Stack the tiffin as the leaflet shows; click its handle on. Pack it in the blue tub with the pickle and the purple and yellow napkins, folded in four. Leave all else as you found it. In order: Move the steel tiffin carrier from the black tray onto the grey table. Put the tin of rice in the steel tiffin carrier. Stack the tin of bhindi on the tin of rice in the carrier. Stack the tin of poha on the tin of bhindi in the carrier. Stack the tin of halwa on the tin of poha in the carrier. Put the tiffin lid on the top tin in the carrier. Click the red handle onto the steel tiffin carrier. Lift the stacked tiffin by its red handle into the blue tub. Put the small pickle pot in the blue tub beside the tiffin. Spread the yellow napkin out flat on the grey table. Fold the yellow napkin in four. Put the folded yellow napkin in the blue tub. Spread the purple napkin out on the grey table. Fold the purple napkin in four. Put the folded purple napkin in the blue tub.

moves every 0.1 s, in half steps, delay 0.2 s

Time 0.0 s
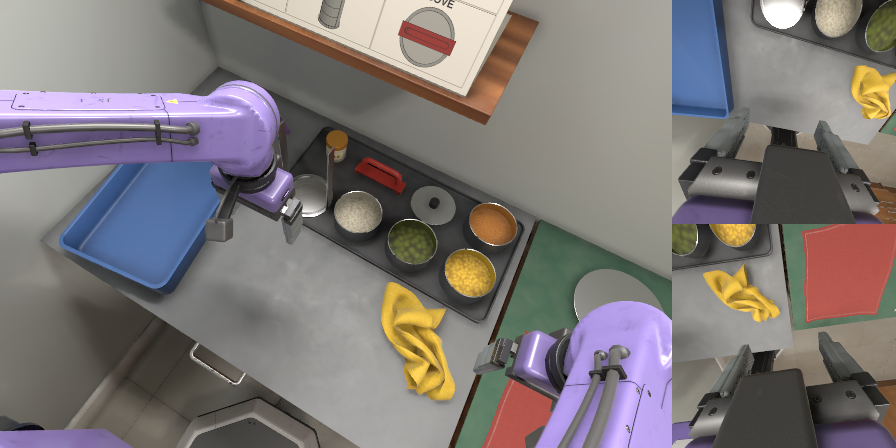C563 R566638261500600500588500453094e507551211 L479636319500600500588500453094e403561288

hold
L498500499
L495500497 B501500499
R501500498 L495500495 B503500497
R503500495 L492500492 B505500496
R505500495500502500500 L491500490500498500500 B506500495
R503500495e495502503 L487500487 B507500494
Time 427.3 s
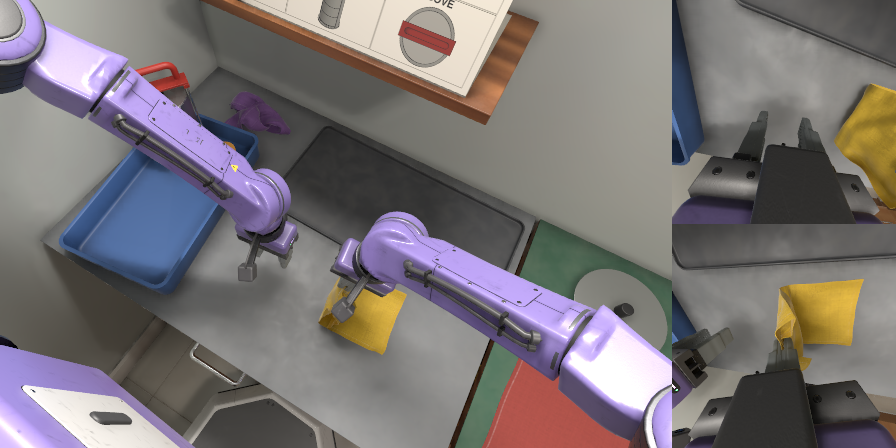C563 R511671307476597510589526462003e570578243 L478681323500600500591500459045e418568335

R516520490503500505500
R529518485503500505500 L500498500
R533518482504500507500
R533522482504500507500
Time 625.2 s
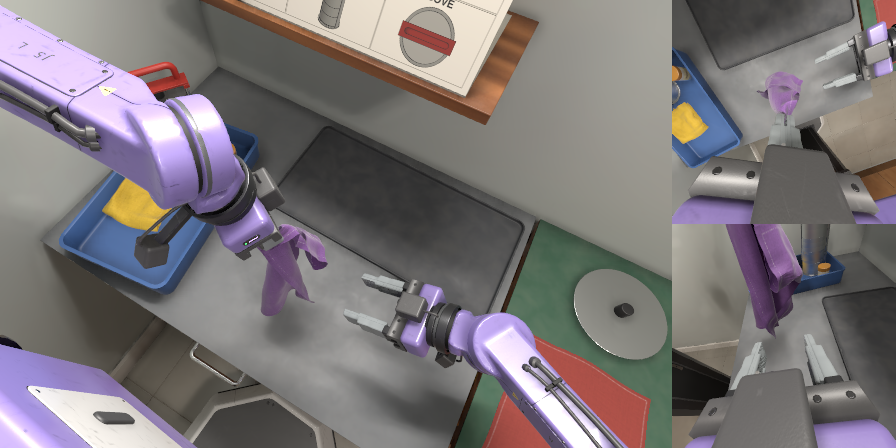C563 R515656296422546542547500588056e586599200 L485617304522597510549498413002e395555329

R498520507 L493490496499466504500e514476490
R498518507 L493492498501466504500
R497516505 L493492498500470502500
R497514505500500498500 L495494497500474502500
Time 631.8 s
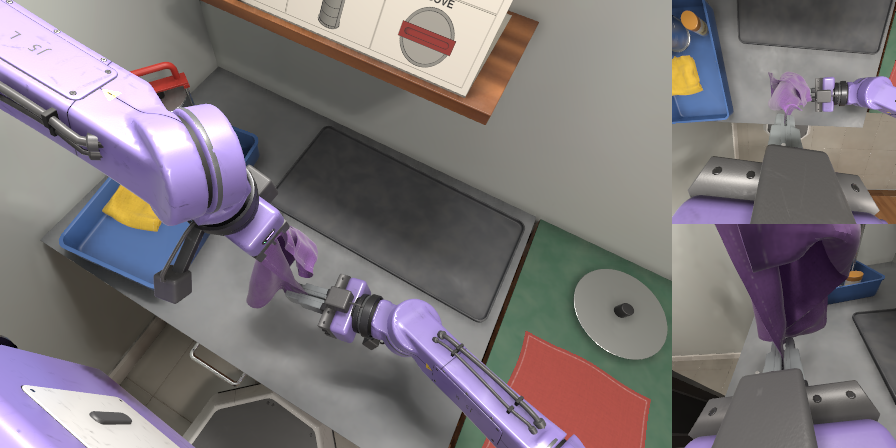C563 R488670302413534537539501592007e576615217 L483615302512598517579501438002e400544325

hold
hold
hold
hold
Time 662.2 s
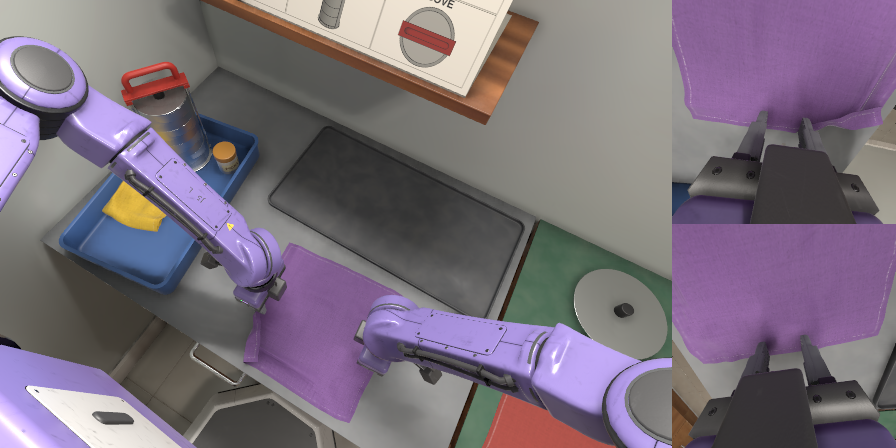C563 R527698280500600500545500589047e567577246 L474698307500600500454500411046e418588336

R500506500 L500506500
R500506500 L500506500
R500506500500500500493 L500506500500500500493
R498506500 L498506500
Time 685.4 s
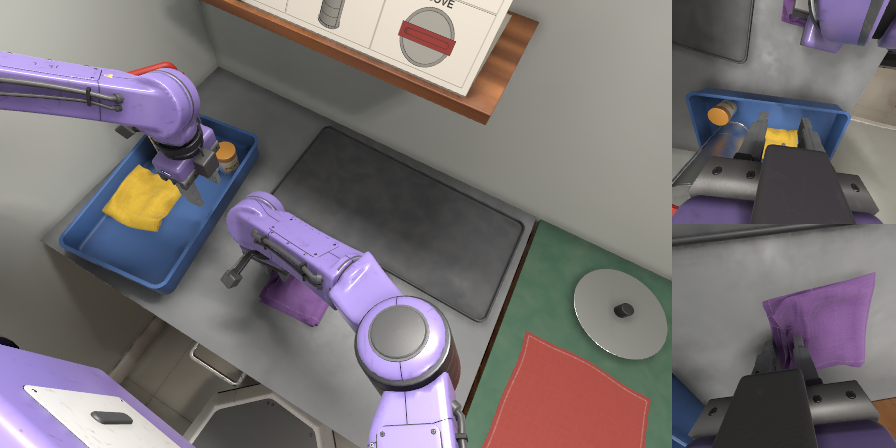C563 R479696321507600497588493454028e523602265 L448656345500600500456500410044e373571324

R483476508504500507500
R491466506503500505500
R500462500503500503504e527480502
R513460495
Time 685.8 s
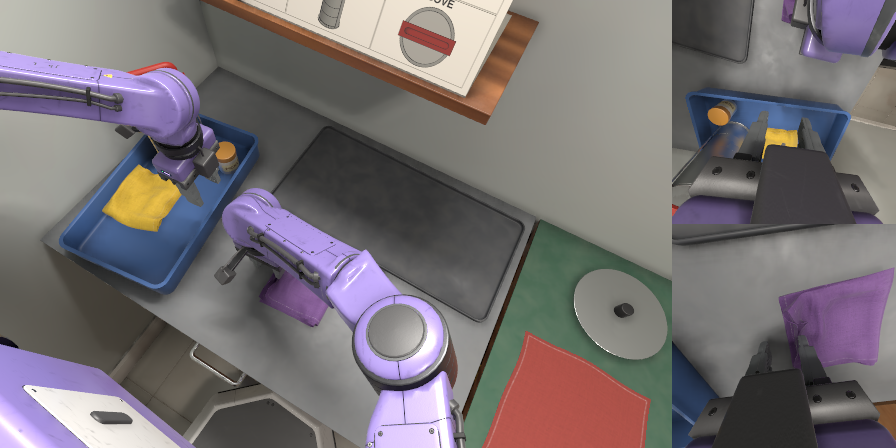C563 R475694322502600499589498454040e522602265 L448656345500600500456500410044e373571324

R526462488500500502500
R541464482
R550468476
R555470472
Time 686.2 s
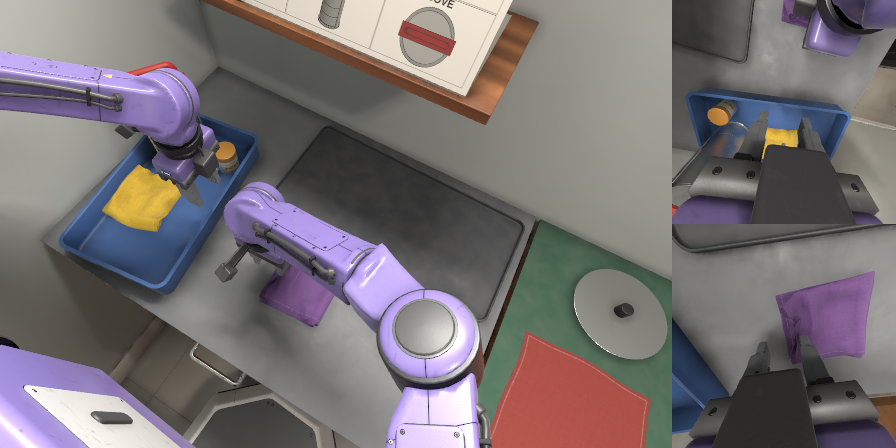C563 R477687322500600501589500454044e528597266 L448656345500600500456500410044e373571324

R555472472e564472483
R548478476
R537484483
R522490491
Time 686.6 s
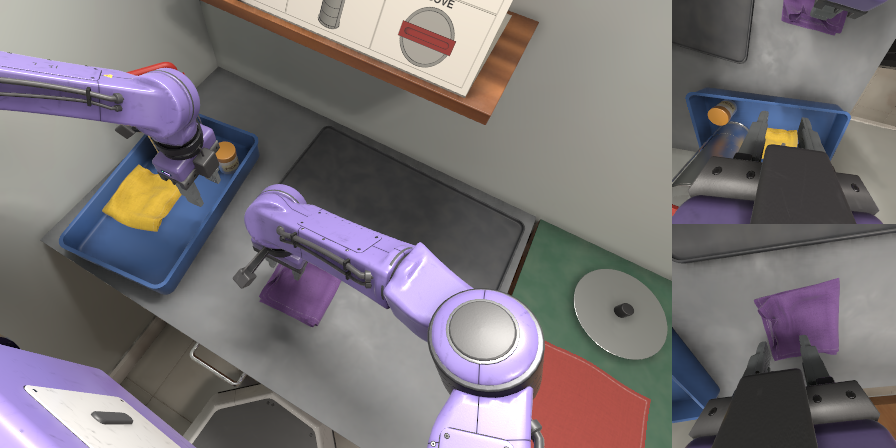C563 R486682317500600501588501453044e538591264 L448656345500600500456500410044e373571324

hold
hold
hold
R505498497 L503500497
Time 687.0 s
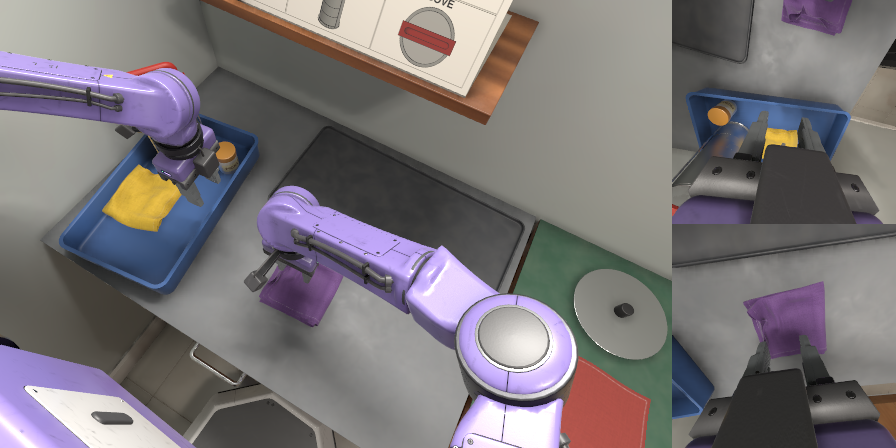C563 R490681316500600501588500453044e543589262 L448656345500600500456500410044e373571324

R512494491 L509502496
R526486481 L519506493
R539480474 L528508489
R551474465e555472472 L536512487
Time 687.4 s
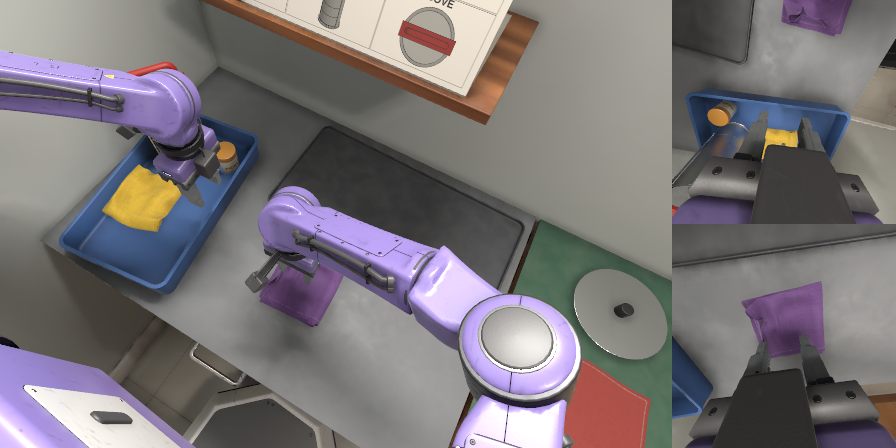C563 R491680315500600500589500454044e544589262 L449656345500600500456500410044e373571324

R560472459498500500500e563474464 L541512484500502500500
R565468456e566472459 L545514483
R567468453e564472456 L547516483
R567468453e561468453 L549516482
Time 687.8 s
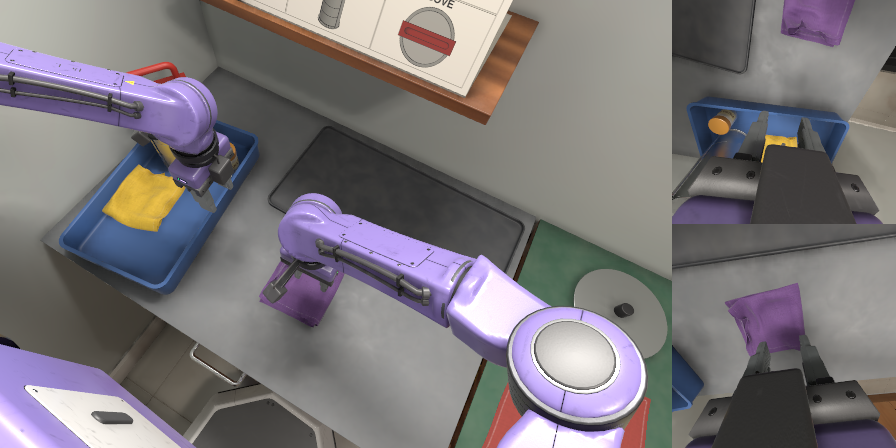C563 R499676309500600501589500453044e552585258 L455658343500600500455500410044e379569327

R566472451e556472452 L551522480500502500500
R566476451e557474445 L553526479
R566480449e553476444 L556530476
R568484449e552484440 L558532476
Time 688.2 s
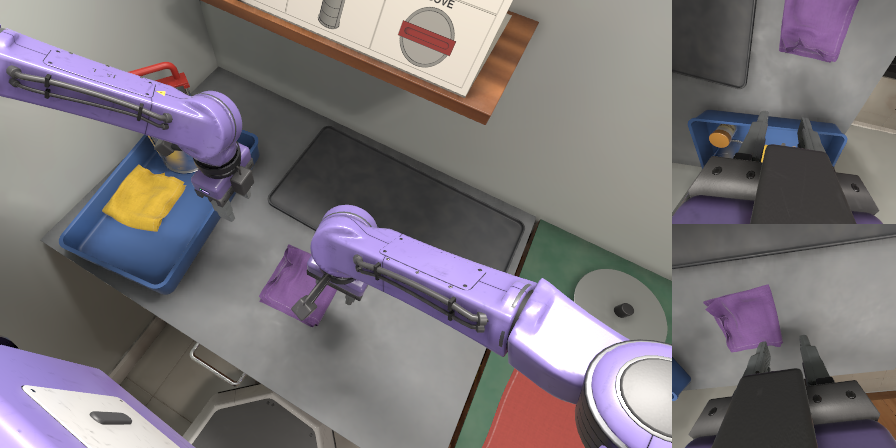C563 R509672303500600500589500454044e563580250 L462660340499600500455499411044e388567331

R568484447e549482437 L559534473498500500500
R568484447e549486431 L559536473
R568486447e545486430 L559538473
R568486447e542488426 L560538475
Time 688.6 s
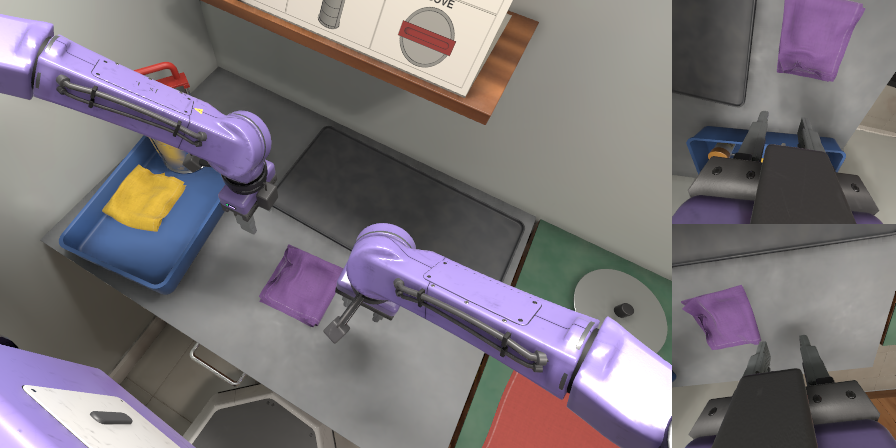C563 R521668293500600500589500454044e572576240 L472666336499600499454499411044e400567334

R568486447e538490425 L560538475
R566484447e535490422 L559536473498500499500
R566484447e532492418 L559536473
R566486447e528494417 L559536473498500500500
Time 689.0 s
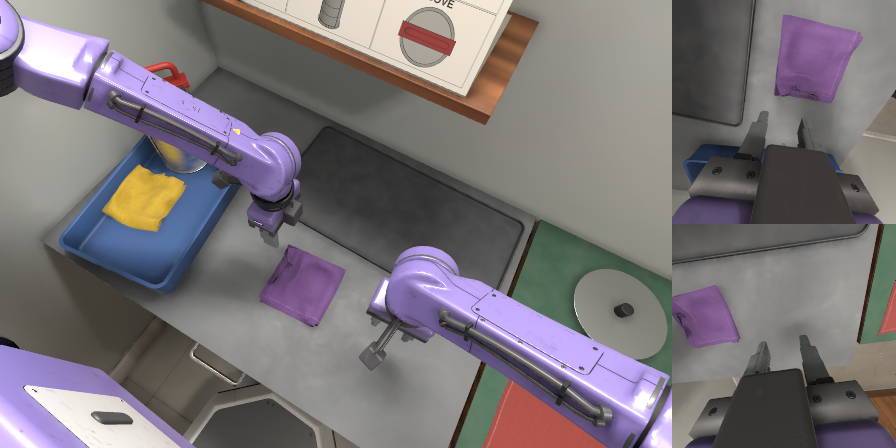C563 R531666286500600500589500454044e579574228 L481672332498600499454498411044e412571336

R566486447e523498416 L559536473
R562488450e517500424 L556534476
R553488456e514500429 L548530478498500500500
R539490466e508502447 L535522483
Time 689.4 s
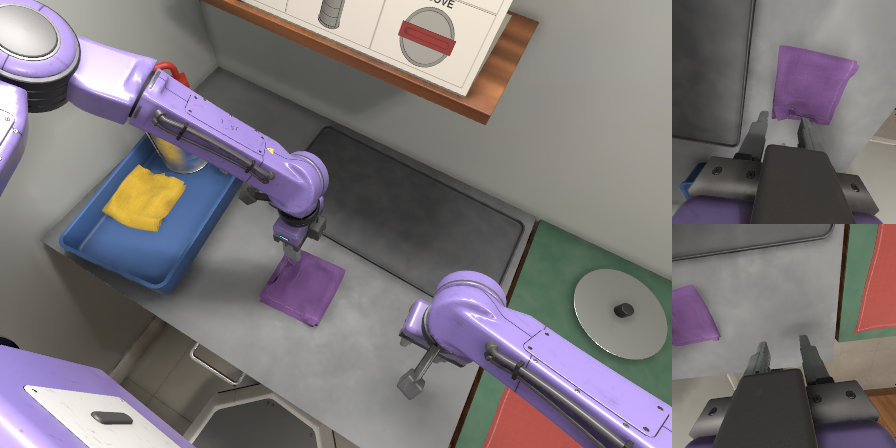C563 R542664277500600500589500454044e584573214 L491678328498600497454497411044e424575335

R527494477 L524514490
R516496488 L513508495
L506504499
hold
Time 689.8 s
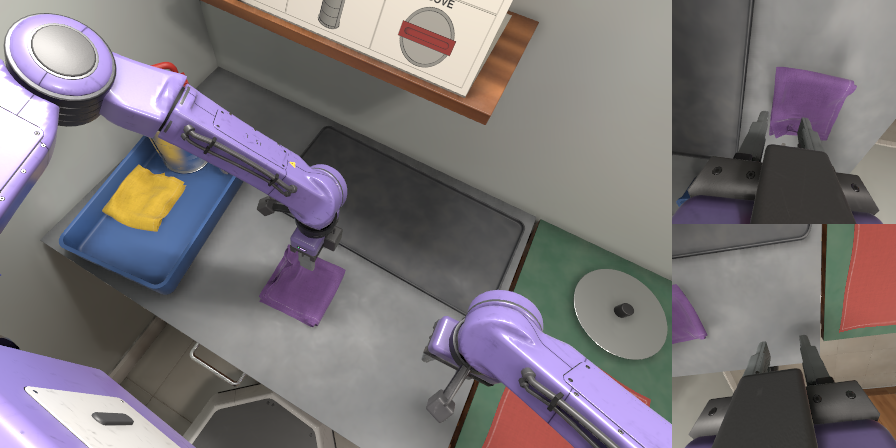C563 R550662271500600500589500454044e586573203 L498683324497600496454496411044e431579334

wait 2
L500502500
L499508502
L499516502
L497526503
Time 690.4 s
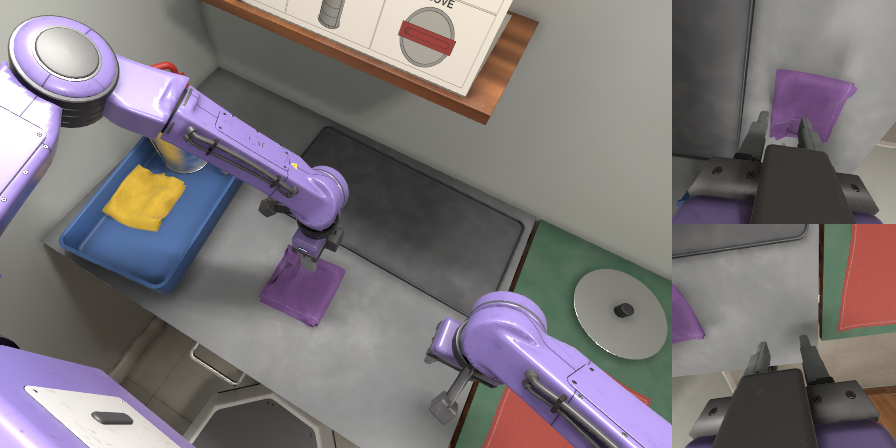C563 R551662270500600500589500454044e587573202 L499683324498600496454496411044e432579334

L497532503500498500500
L497538503
L497540505
L497542503e501530498
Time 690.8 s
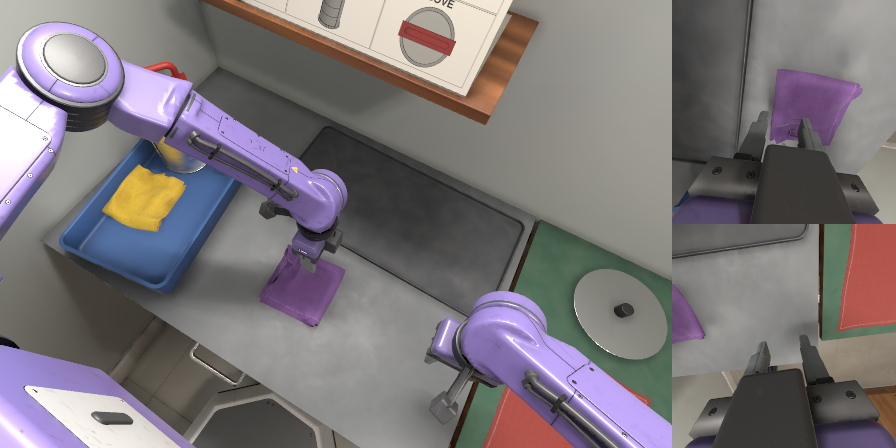C563 R551662270500600500589500453044e587573202 L498687325498600496455496411044e433581334

Re500500500 L497540505501498498500
L497536503
L497528505
L499516502
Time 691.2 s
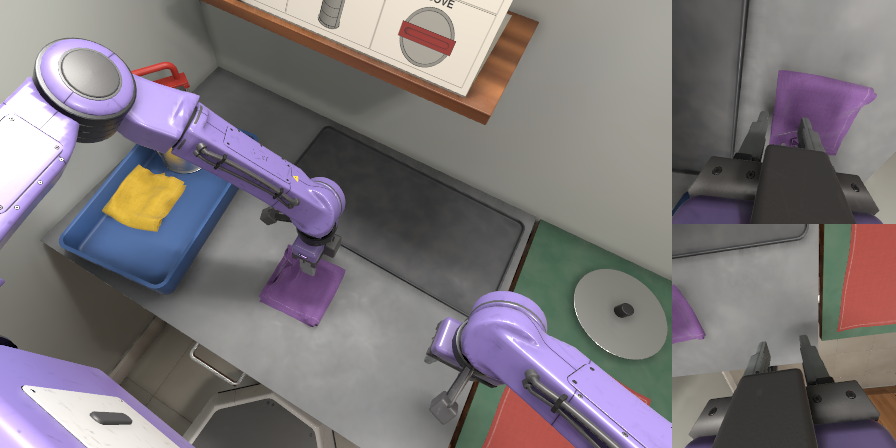C563 R551661270500600500589500453044e587573203 L498693325498600496455496411044e434586333

hold
L500504500
hold
hold
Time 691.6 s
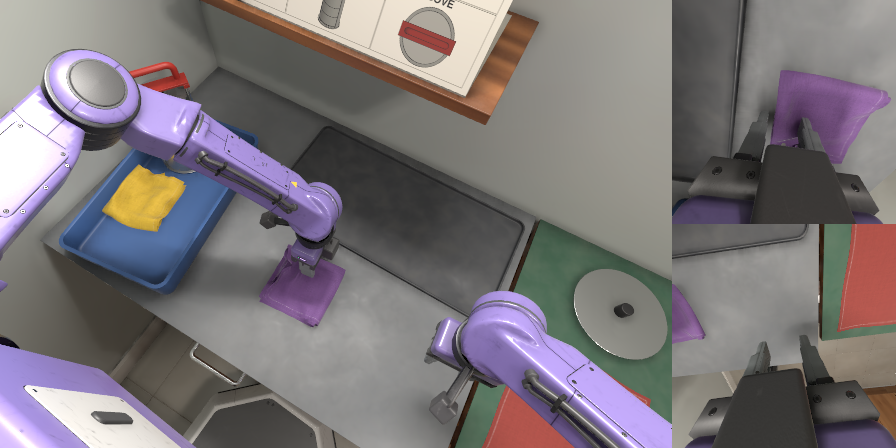C563 R551662270500600500589500454044e587573202 L498697326499600497456497410044e434589333

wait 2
L500502500
L500506498
L500508498
L498508500
L498508500
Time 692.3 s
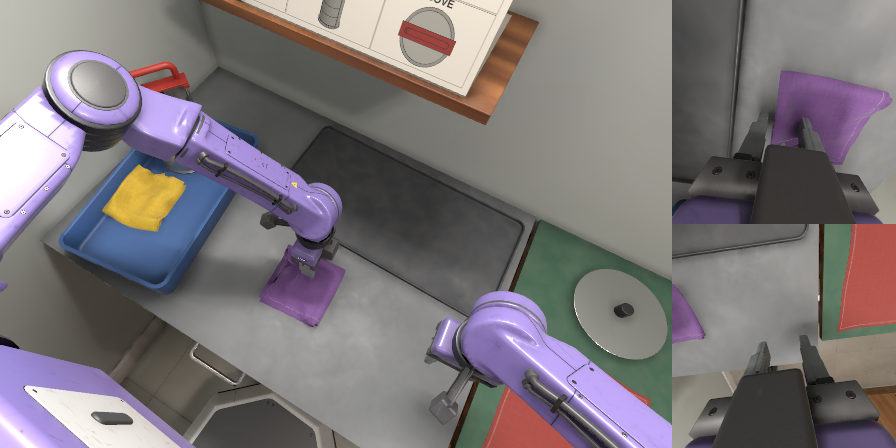C563 R551662270500600500589500453044e587573202 L498697326499600497456497410044e434589333

L500508500
L500508500
L500508498500500500494
L497506497
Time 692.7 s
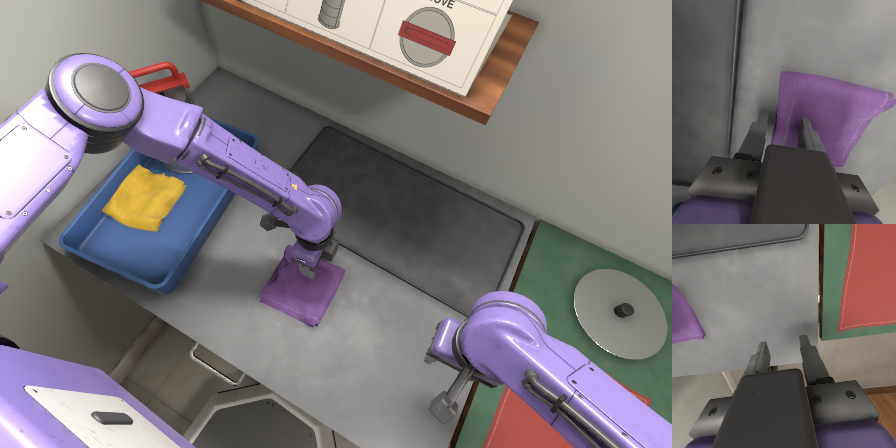C563 R551662270500600500589500454044e587573202 L497699326499600497456497410044e434590333

L497506497498500500493
L497506495
L497506495498500500493
L494506493
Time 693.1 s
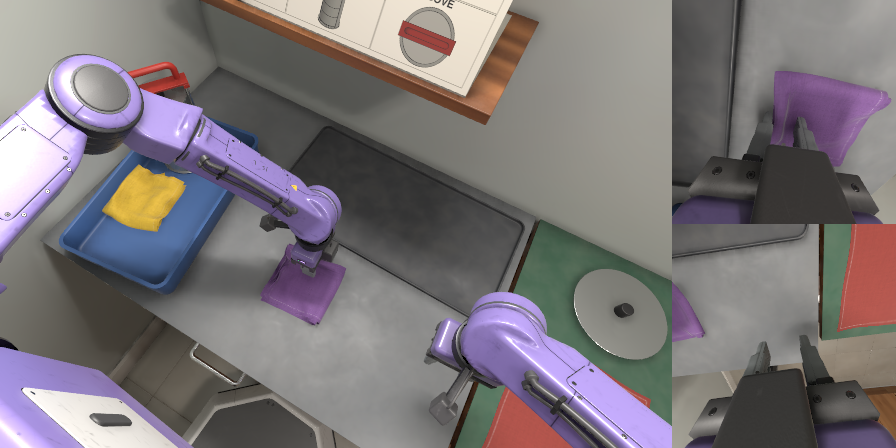C563 R550662270500600500589500453044e587573202 L497699325499600496456496410032e434590333

L494504493499500502493
L494504491
L494506491499500502494
L494506491496500501500
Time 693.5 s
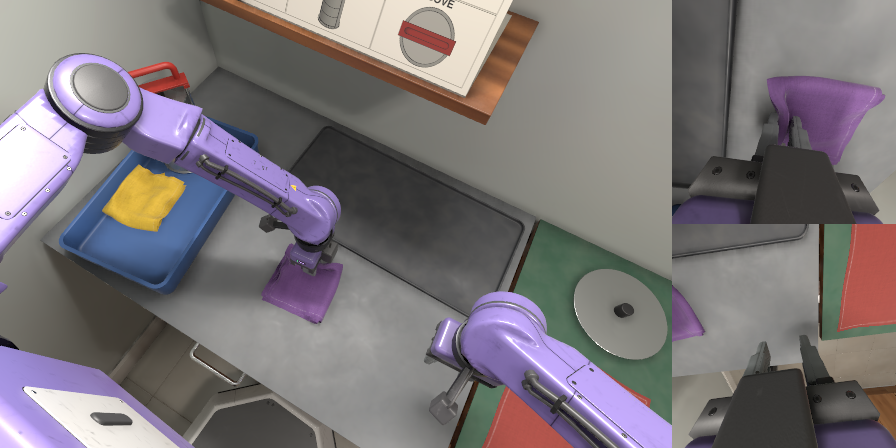C563 R550662270500600500589500454044e587573202 L497699325498600495456495410019e434590333

L494504491496500501495
L494504491
L496506493499500502496
L497506495
